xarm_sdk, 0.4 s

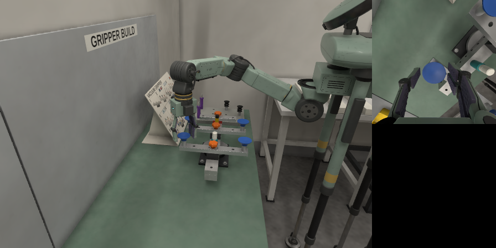R 681 345 188, 0 0 -100, -67 -74 0, 62. Base. Camera 389 1102 644, 31 -84 -45, -94 -35 -1
arm.set_servo_cartesian([681.5, 345.2, 188.3, -179.8, -0.1, -41.9])
arm.set_gripper_position(440)
base.move(0.0, 0.0, 0.0)

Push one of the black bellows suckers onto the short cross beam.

arm.set_servo_cartesian([681.8, 344.0, 195.3, -179.9, -0.1, -41.9])
base.move(0.1, 0.0, 0.0)
